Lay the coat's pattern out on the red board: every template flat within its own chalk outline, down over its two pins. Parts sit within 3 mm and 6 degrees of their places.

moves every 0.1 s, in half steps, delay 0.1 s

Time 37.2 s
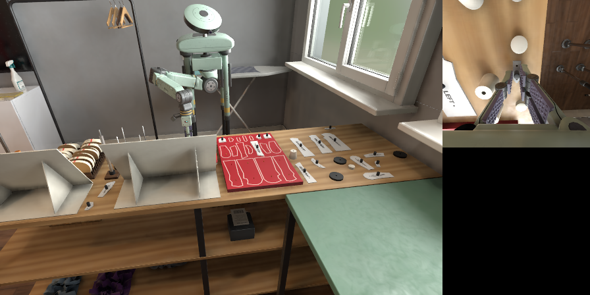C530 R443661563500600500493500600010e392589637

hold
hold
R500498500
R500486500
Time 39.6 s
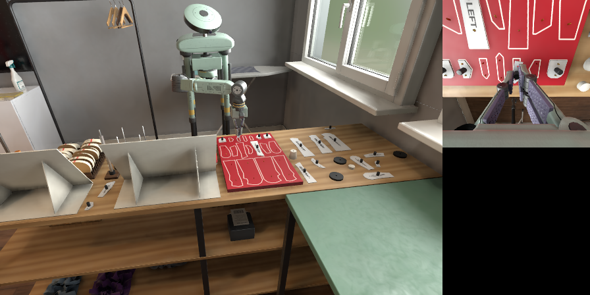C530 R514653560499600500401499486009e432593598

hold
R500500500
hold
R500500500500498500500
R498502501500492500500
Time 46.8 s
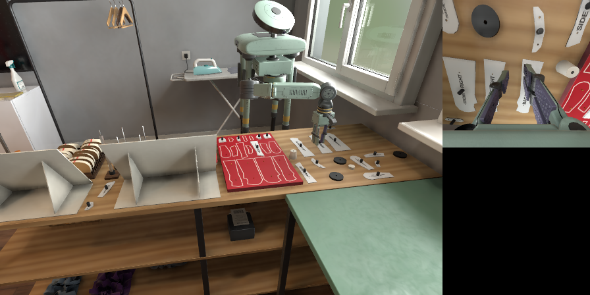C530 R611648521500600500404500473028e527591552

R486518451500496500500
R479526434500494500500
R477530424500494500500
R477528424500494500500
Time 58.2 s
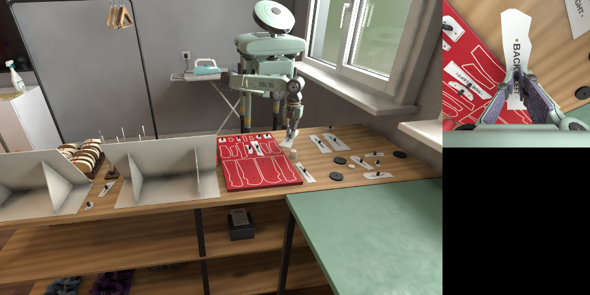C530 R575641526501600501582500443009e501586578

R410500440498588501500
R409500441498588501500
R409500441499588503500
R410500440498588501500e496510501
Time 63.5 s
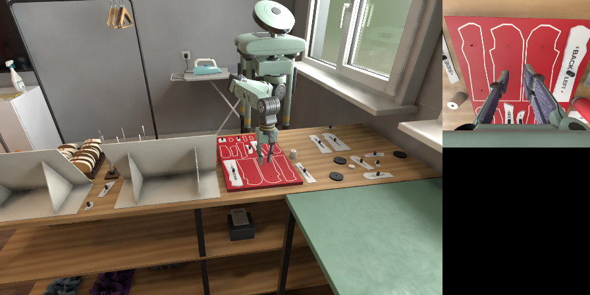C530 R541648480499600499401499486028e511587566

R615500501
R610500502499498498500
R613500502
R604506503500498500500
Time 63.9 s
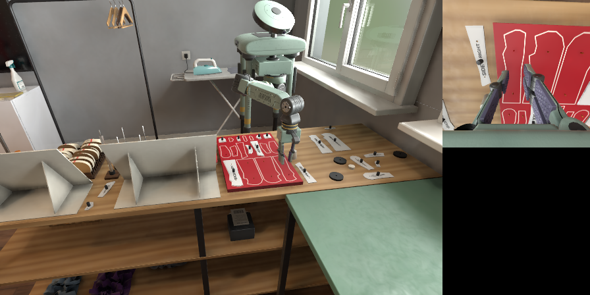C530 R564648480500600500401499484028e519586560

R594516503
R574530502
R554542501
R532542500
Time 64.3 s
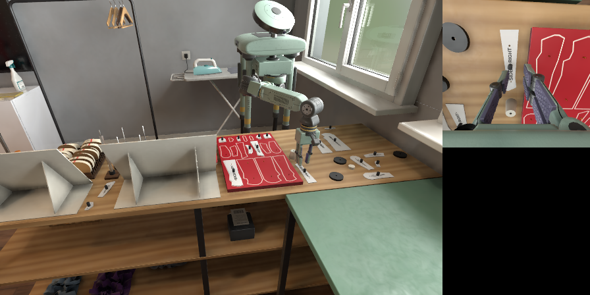C530 R583652481499600500401499484028e527587553

R514532500
R502516499
hold
hold
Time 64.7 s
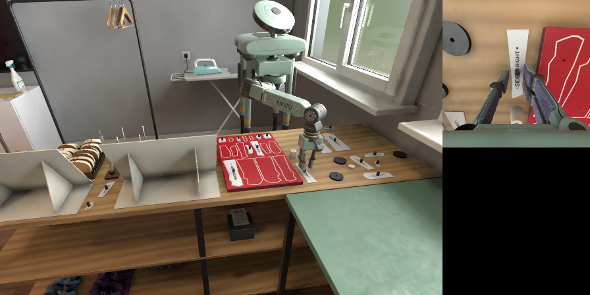C530 R585658481499600500401499484028e529590551

hold
R498510501
R498522501500498500492
R498524501
R500518500500500500472
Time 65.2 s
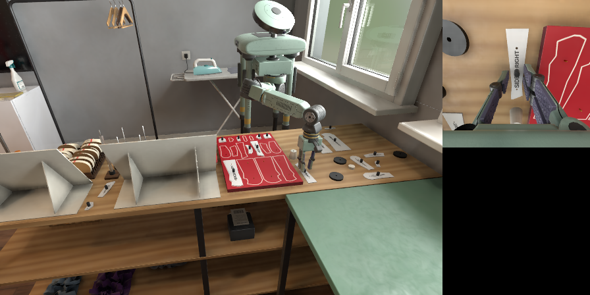C530 R585660481499600500401499483027e528591551

R500508500
hold
hold
hold
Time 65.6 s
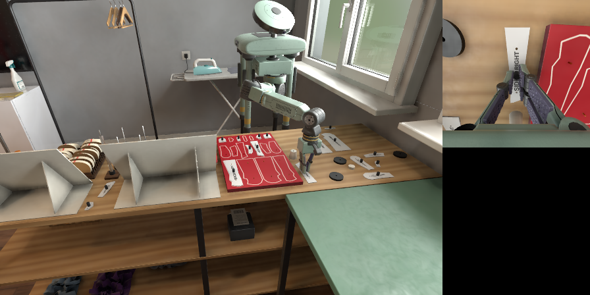C530 R585662481499600500401499483009e528592551

hold
R500498500
R500486500
R498470501500498500500
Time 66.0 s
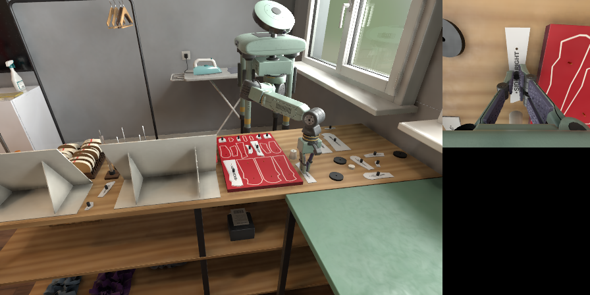C530 R585662481499600500401499483009e528592551

R490448507500490500500
R480434514500478500500
R464444525502460499500
R449464535502442499500
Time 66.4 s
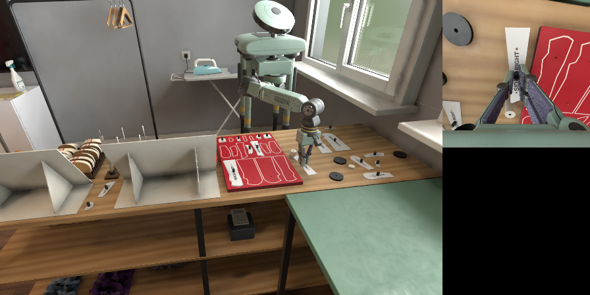C530 R582651483500600499404499472009e527587553

R442486542502428499500
R439494545500418500500
R437500546500414500500
R436500544503414501500
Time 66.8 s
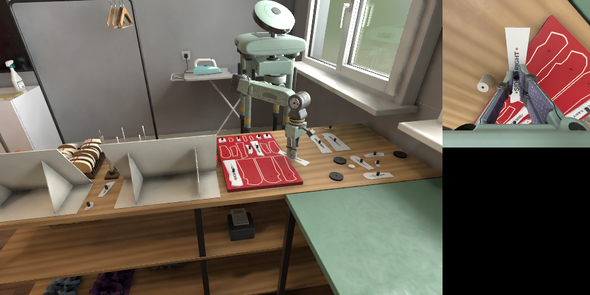C530 R570648492500600499431499427009e515586562

R437500543503414501500
R437500543501412502500
R437500546500414500500
R437502546502414499500
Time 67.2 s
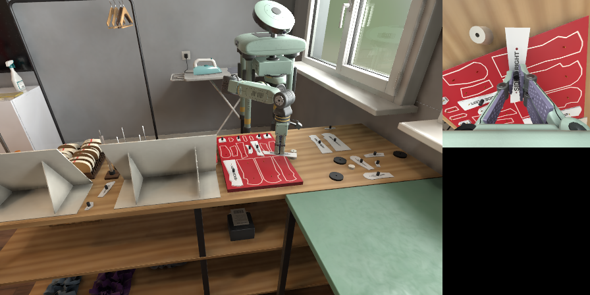C530 R557647500500600499486499401009e504590572

R436502544502412499500
R436500544501412502500
R439500545501414502500
R437500546501412502500
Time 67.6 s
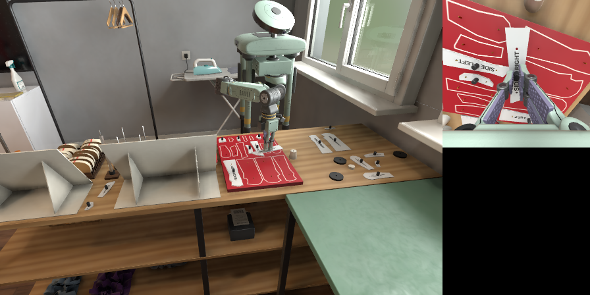C530 R545648508501600499539499408009e495595584

R436500544500412500500
R436500544500412500500
R439500545503412501500
R439502545503414501500
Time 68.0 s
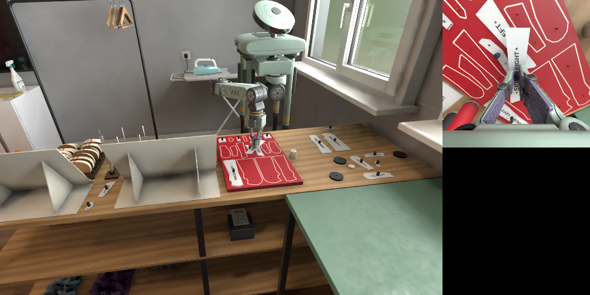C530 R530648519501600499589499455009e488600596

R439504542501424502500
R446508537500438500500
R463520528500458500500
R476534519500474500500
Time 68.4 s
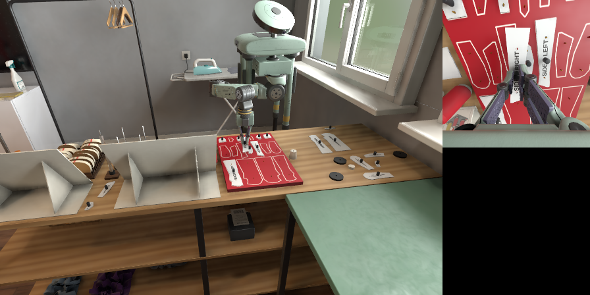C530 R519649527501600500600499504009e484605608

R488534508501486502500
R497522502
R500510500
hold
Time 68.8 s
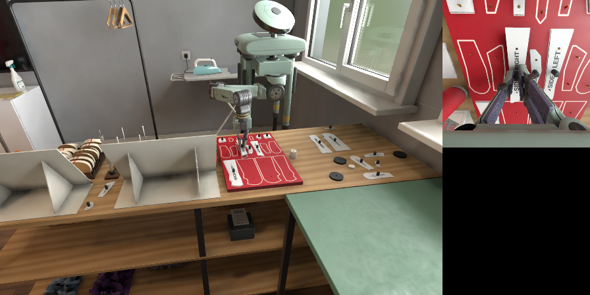C530 R517655529500600500599500512009e483609611

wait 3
R499502498
R499506498
R501508497
R502510499
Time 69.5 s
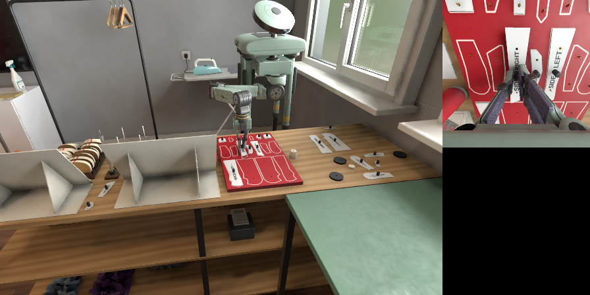C530 R516655529500600500599500512009e483609611

R500510500
R498510501
R498506501
R500504500
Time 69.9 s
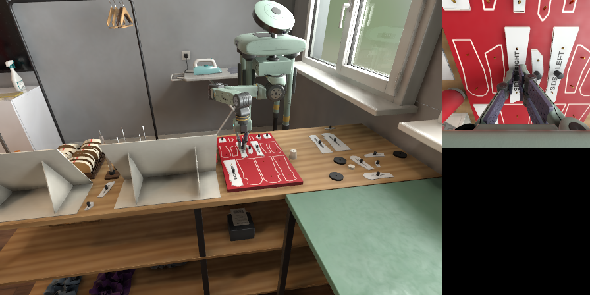C530 R516657528500600500599500512009e483610611

hold
hold
R500502500500500500512
hold
hold
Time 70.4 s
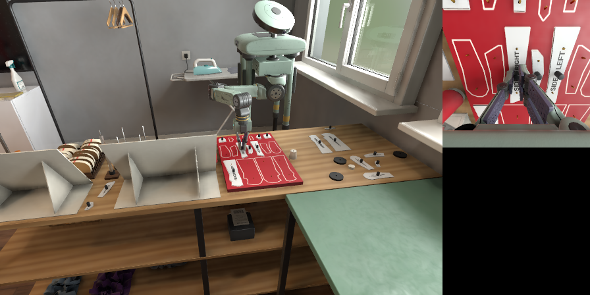C530 R516658528500600500599500512009e483610611

hold
hold
hold
R500492500
R500478500
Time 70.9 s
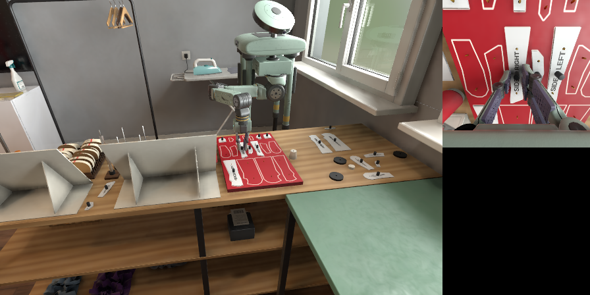C530 R516658528500600500599500512021e483610611

R506462501500500500507
R517452503
R538456506
R564476509
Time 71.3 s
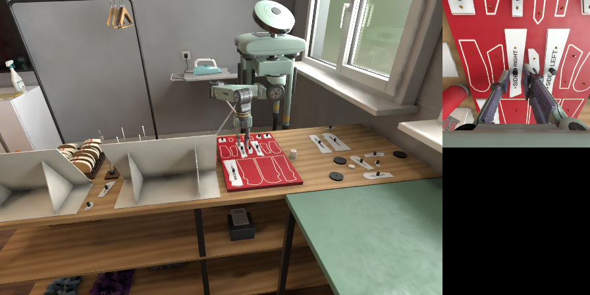C530 R518651529500600500599500512028e483607611

R587492513
R602498517
R613500519
R615500518
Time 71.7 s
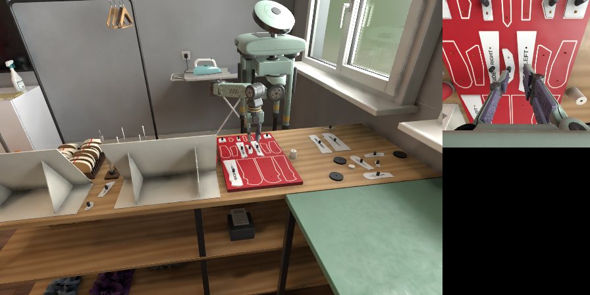C530 R534648531500600500599500512028e485603605

R615500518
R615500518
R615500518
R615500518
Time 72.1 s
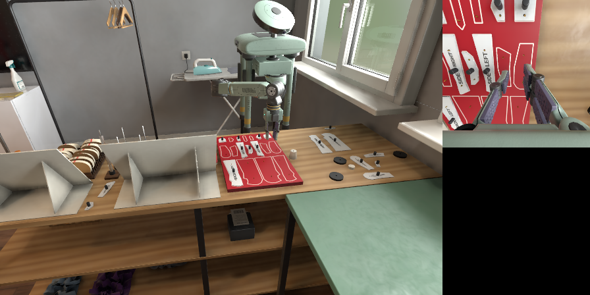C530 R558648536499600500599501512028e489600593

R613500519
R612500518e554468424
R613500519e562472421
R613500519e569476421
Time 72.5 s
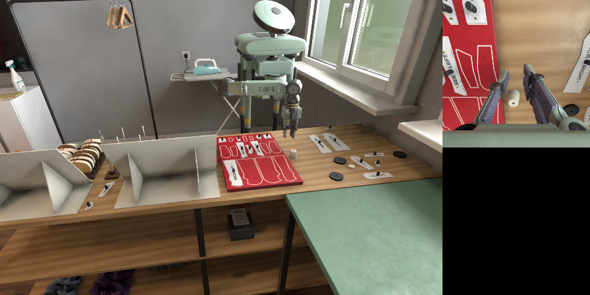C530 R578648539499600500599501512028e499594577

R612500518e578478422
R613500517e587476425
R612506518
R601514516499502498500
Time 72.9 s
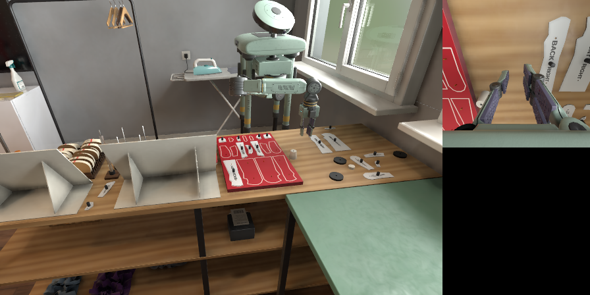C530 R605648544499600500599501512028e516589560

R581528512
R559542508
R535544505
R514532503
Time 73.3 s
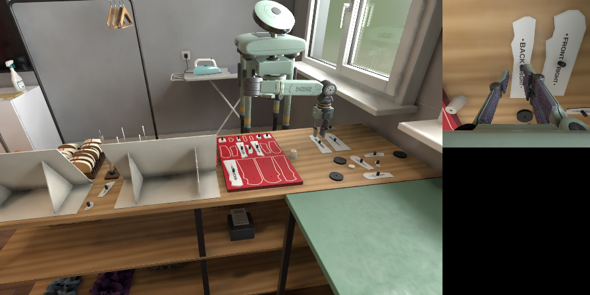C530 R622653547499600500599501511028e532588550

R503518501
hold
hold
R500500500
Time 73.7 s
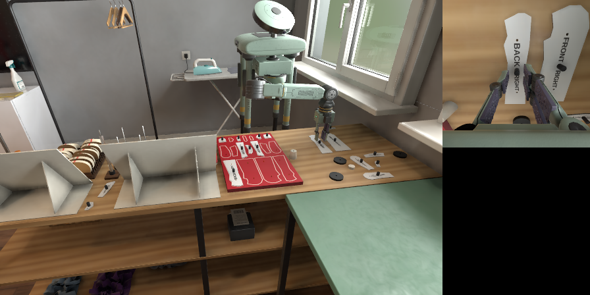C530 R624658548500600500599500511028e534590548

hold
R500506500
R502518499
R502524499500500500492
R502522499
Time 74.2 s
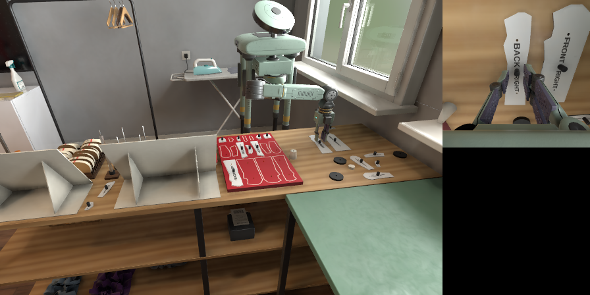C530 R624659548500600500599500511028e534591548

R500512500500500500472
hold
hold
hold
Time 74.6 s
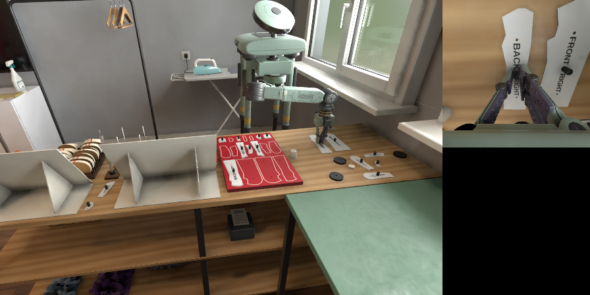C530 R624662547500600500599500511010e534592547

hold
hold
R500492500
R500480500
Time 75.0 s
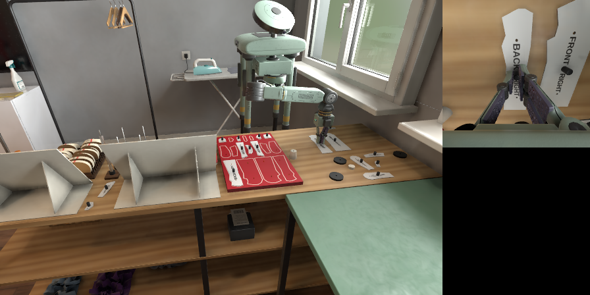C530 R624662547500600500599500511009e534592547

R497460495500506500500
R486438487500514500500
R473436475500532500500
R461454461500550500500
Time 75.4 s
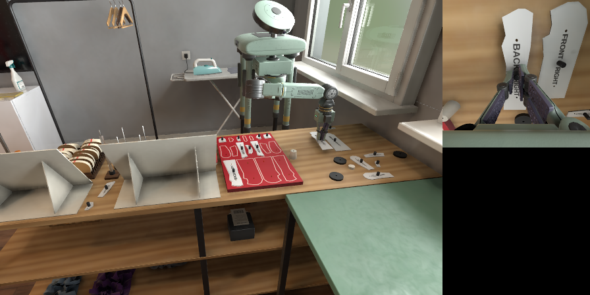C530 R623654546500600500600500507009e533588549

R452476451501566502500e460500523
R445490445501580502500e456514521
R441498443500586500500
R441500443500588500500
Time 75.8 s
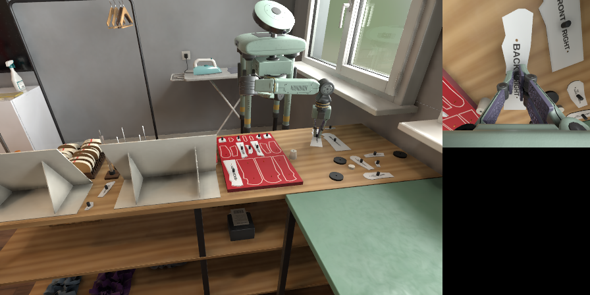C530 R614648537500600500593500463009e525587554

R443500445498586501500
R441500443498586501500e473502521
R443500442498586501500e473518514
R441500443500588500500e479510515
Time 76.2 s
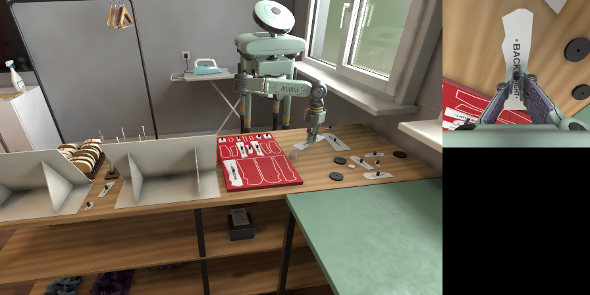C530 R602648525500600500553500415009e518586560

R445500445500586500500
R444500444498586501500
R444500444498586501500
R441500443498588501500
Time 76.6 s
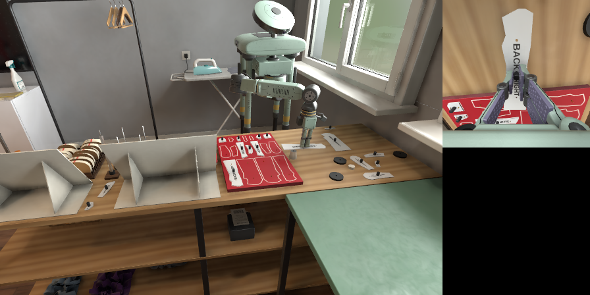C530 R590648513501600500494500400009e515586563

R443498445498586501500e489516502
R441500443500588500500e492524496
R443502445500586500500
R441500443498588501500
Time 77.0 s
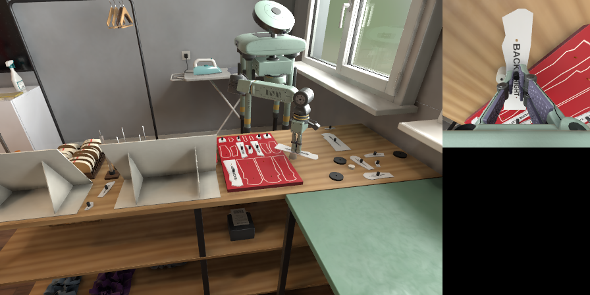C530 R578648501500600500436500423009e513588564

R446500447498580501500
R450504449498568501500
R460514460498552501500
R472528473498534501500
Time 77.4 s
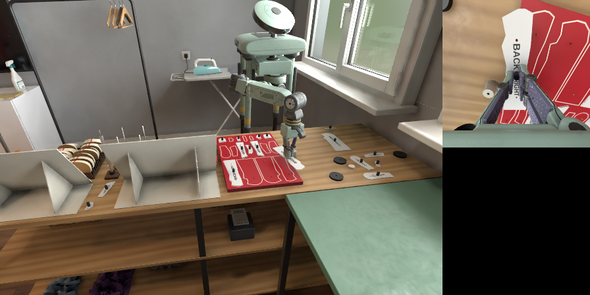C530 R567648490500600500404500471009e514587563

R483534485500520500500
R493528493
R499516498
R503506501
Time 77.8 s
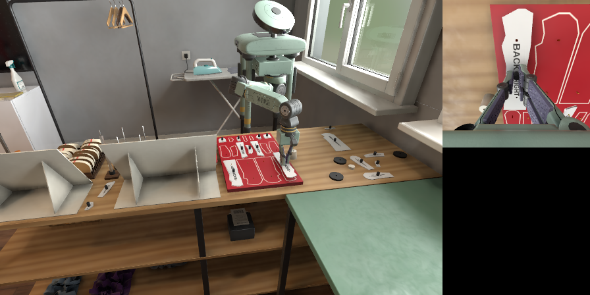C530 R563654486500600500401500488009e514589562

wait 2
R500500500
hold
R498504501
R498506501
